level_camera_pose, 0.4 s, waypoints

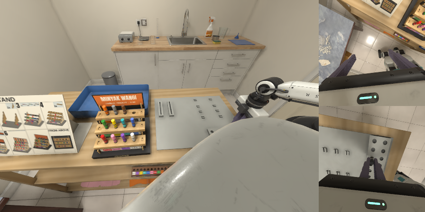R 413 490 336, -1 100 0, 6 0 -100, 15. L -450 234 -33, 0 100 0, 80 0 60, 128. Base. Head -37 45. Camera 558, 0 71 71, 100 0 0
R603622334499600500506500400015 L387558242500600500580500560128 B500500500 E500500

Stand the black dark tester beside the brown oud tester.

R600611334499600500506500400000
